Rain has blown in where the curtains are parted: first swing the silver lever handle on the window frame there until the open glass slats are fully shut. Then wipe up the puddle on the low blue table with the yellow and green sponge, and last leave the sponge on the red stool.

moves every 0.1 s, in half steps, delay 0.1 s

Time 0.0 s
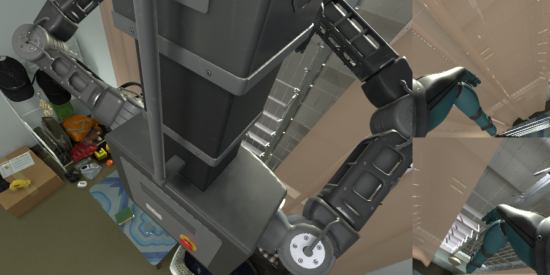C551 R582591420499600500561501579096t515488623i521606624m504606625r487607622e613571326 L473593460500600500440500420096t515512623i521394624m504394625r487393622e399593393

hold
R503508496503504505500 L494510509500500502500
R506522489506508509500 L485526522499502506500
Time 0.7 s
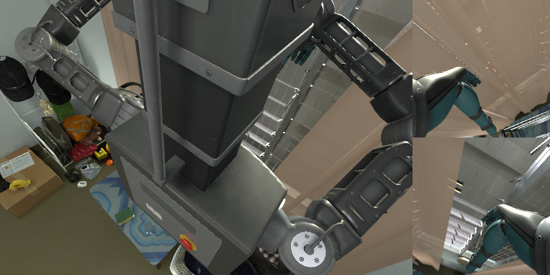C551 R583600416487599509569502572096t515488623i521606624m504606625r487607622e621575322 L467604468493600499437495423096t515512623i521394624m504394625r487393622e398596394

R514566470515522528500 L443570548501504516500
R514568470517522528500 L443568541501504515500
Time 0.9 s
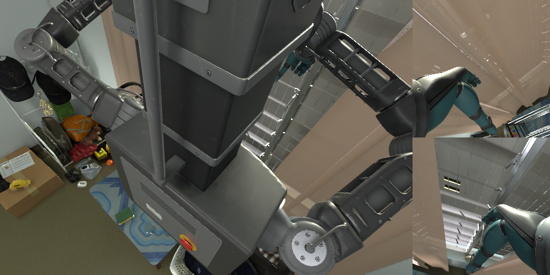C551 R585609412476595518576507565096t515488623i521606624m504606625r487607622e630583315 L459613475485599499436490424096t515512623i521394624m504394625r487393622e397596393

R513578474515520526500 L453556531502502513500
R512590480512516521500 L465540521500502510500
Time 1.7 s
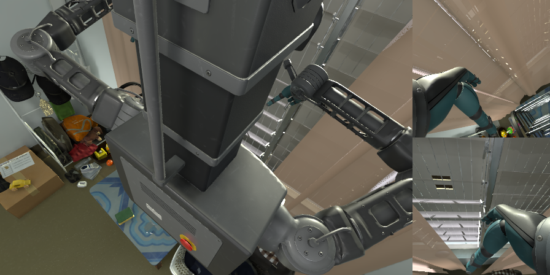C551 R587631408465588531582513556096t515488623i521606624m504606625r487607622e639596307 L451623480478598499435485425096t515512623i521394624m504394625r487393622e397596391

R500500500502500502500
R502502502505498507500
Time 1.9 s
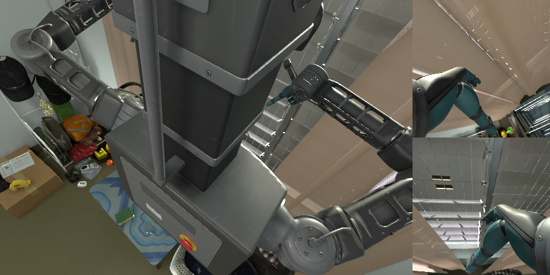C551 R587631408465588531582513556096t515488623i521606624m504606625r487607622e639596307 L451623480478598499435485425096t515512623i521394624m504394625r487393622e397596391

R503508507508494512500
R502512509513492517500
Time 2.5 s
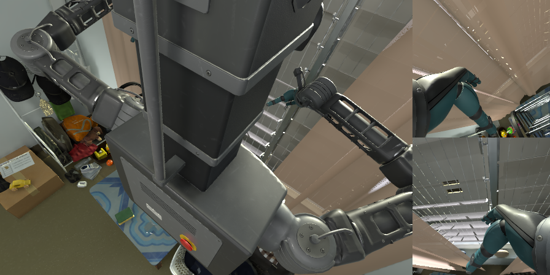C551 R587635412445573540573520565096t515488623i521606624m504606625r487607622e643606299 L451623480478598499435485425096t515512623i521394624m504394625r487393622e397596391

R505540515514498513500
R505552517511504504500
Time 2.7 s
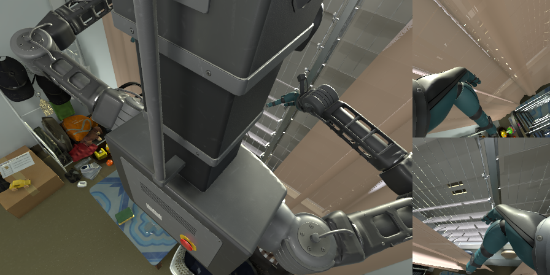C551 R588639414441568543572520567096t515488623i521606624m504606625r487607622e644610298 L451623480478598499435485425096t515512623i521394624m504394625r487393622e397595391

R507560518511510498500
R511562518509514494500
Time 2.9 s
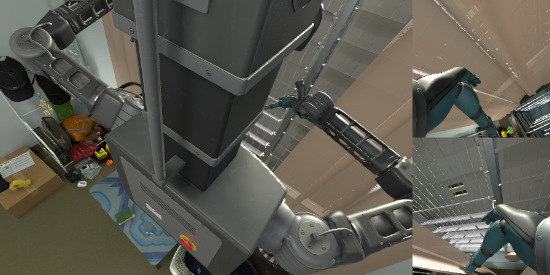C551 R588645416443567547574517565096t515488623i521606624m504606625r489604622e644614298 L451623480478598499435485425096t515512623i521394624m504394625r487393622e397595391

R510554520512518492500r498504499
R511546525512518492500r497505499
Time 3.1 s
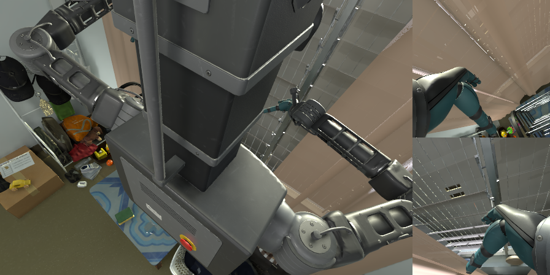C551 R589649417446567551576513563096t515488623i521606624m504606625r489603623e644615299 L451623480478598499435485425096t515512623i521394624m504394625r487393622e397595391

R513542525512518492500
R515536528510516492500r497505498
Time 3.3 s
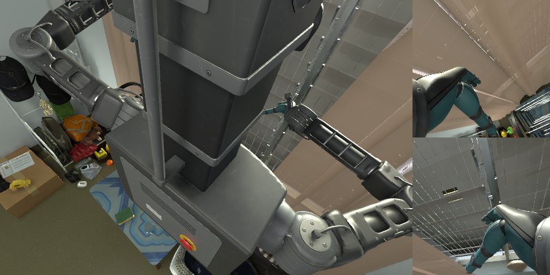C551 R590654420451566557580508559096t515488623i521606624m504606625r489604622e643619301 L451623480478598499435485425096t515512623i521394624m504394625r487393622e397595391

R517530528509516494500r497505498
R517524526507514493500
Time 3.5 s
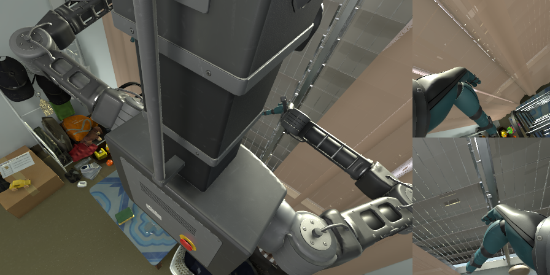C551 R591658424457564563584503554096t515488623i521606624m505604626r487607622e642624305 L451623480478598499435485425096t515512623i521394624m504394625r487393622e397595391

R518520522505510495500m499503499r499504499
R513512515503506496500
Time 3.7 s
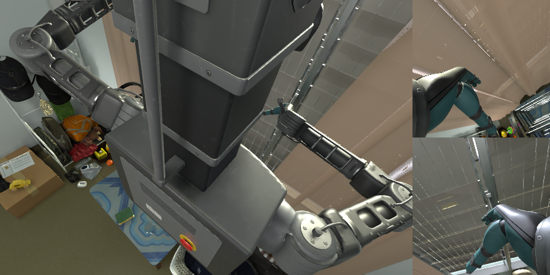C551 R592660426461564566586501551096t515488623i521606624m505604626r486608621e641625306 L451623480478598499435485425096t515512623i521394624m504394625r487393622e397595391

Rm499505499r501501500
Rm499507499
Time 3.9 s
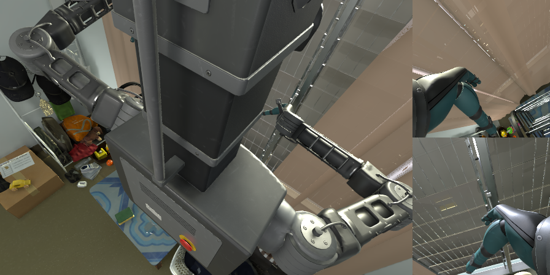C551 R593661427462564567587499550096t515488623i521606624m505602626r486608621e641626307 L451623480478598499435485425096t515512623i521394624m504394625r487393622e397595391

hold
R508498502500500502500m498508498r501501499 L498502502
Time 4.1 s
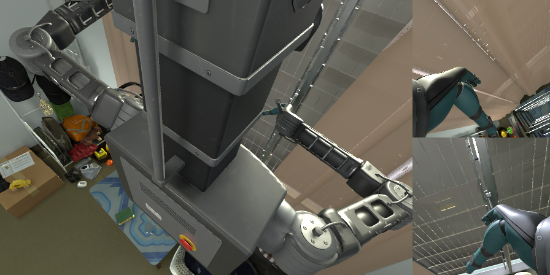C551 R593661427462564567587499550096t515488623i521606624m505603626r486608621e640626307 L451623480478598499435485425096t515512623i521394624m504394625r487393622e397595391

R500486488497496504500m498508498r501501499 L484516507501500504500
R491470472495490503500m498509497r501500500 L468532516502500509500
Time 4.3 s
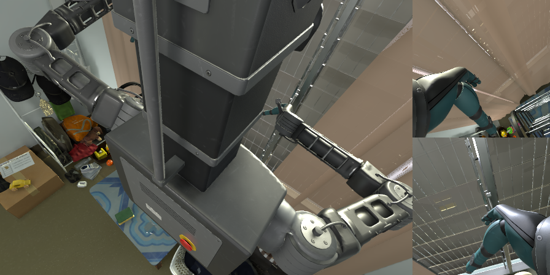C551 R592661426462564567587500550096t515488623i521606624m504604626r487608621e640626307 L450623480478598499435485425096t515512623i521394624m504394625r487393622e397595390

R477450452493486505500r501499501e515460468 L449550522503502515500
R465440440491482506500m500499500r500498501e516452460 L431560527504504519500
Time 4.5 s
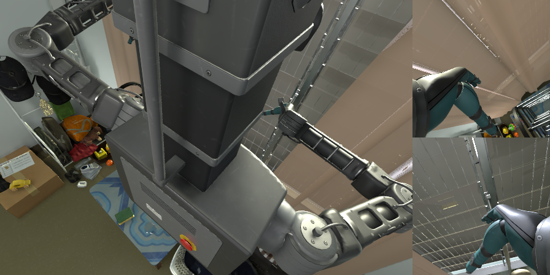C551 R591657422458565564585502553096t515488623i521606624m503611624r487609621e642624305 L446628482474597500436483425096t515512623i521394624m504394625r487393622e396594390

R459434432489478506500m501496501e515448458 L421566525504504521500
R459434430489476506500m501495502 L418568522504504521500
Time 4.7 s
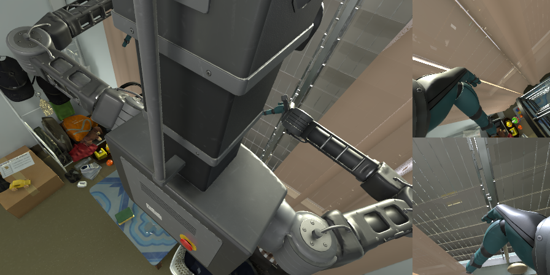C551 R587650416453566559581506559096t515488623i521606624m503610624r488607622e643619301 L438634485467594502436479426096t515512623i521394624m504394625r487393622e396594388

R466434426489476506500m501497501 L415568517503504523500
R478438420489478506500 L412564513503504523500
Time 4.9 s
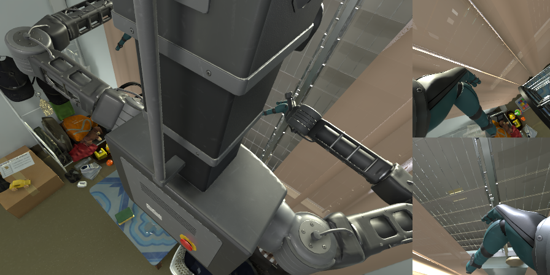C551 R582643408446567552575510565096t515488623i521606624m504607625r487607622e645614296 L429642488460591504437475427096t515512623i521394624m504394625r487393622e396593387

R501452414491480504500 L411564506503506525500
R528468412493480503500 L409562504503508525500
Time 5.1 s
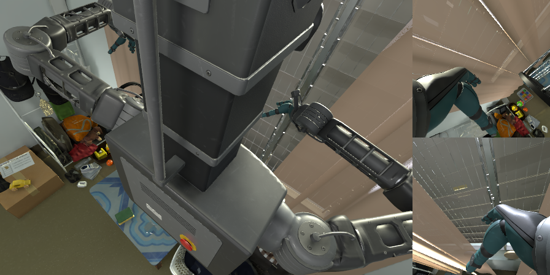C551 R580637399441567545570514570096t515488623i521606624m504606625r487607622e646611289 L419648489452588506438471428096t515512623i521394624m504394625r487393622e395592386

R554484415496484501500 L408562500503508527500
R569496420498488500500 L409560494503508527500
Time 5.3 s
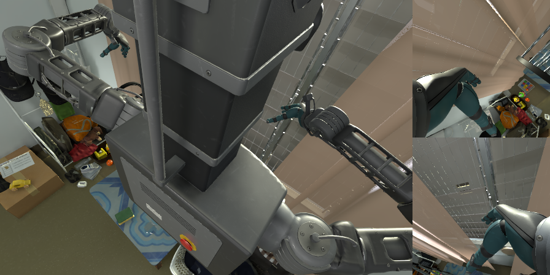C551 R584634389438567540565515575096t515488623i521606624m504606625r487607622e646610278 L409655490444583508438465429096t515512623i521394624m504394625r487393622e395592385

R576506426500490500500 L408556489500510529500
R580508428500490500500 L407556485498512530500
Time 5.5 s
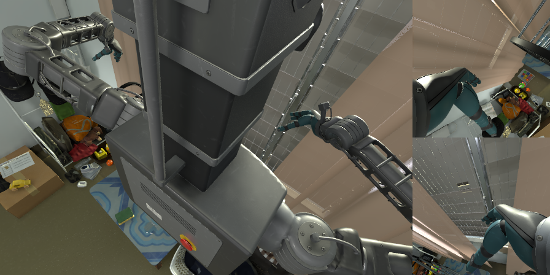C551 R592634381437568538562515577096t515488623i521606624m504606625r487607622e645611265 L399661489436576511440460431096t515512623i521394624m504394625r487393622e395591384

R582508429500490500500 L408554481498514532500
R580510428500492500500 L409554475498518532500
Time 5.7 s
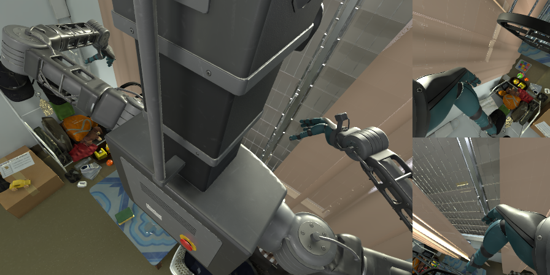C551 R600635373435568536560515579096t515488623i521606624m504606625r487607622e642613252 L389667488429569513442452434096t515512623i521394624m504394625r487393622e395590383

R580510428500492498500 L414552472496520532500
R580510428500492498500 L420548471496520532500
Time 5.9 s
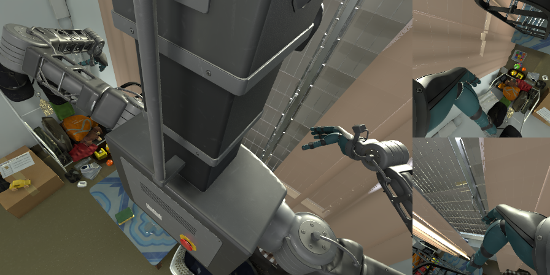C551 R609636365435567534557515580096t515488623i521606624m504606625r487607622e638614241 L379672485422560518443445439096t515512623i521394624m504394625r487393622e395589382

R581508431500490500500 L429544469494522529500
R579508430500490500500 L437544467492524529500
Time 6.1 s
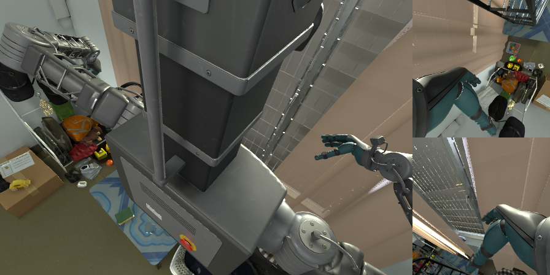C551 R620637356433567532554514583096t515488623i521606624m504606625r487607622e631614230 L368678481417549525446436446096t515512623i521394624m504394625r487393622e395588382

R580508428502490498500e466508456 L447542469490526527500
R578510428500492498500e470510465 L456544467489526524500e498504500
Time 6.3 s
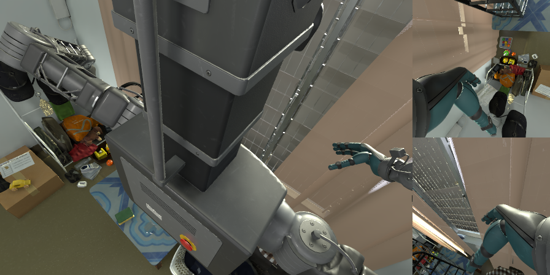C551 R626637350433567531552514584096t515488623i521606624m504606625r487607622e629614227 L364682479415543530447430451096t515512623i521394624m504394625r487393622e395588382

R575508432500492498500e477508475 L462544464489528522500e496504499
R570506439500492500500 L473546464488530518500e495506497
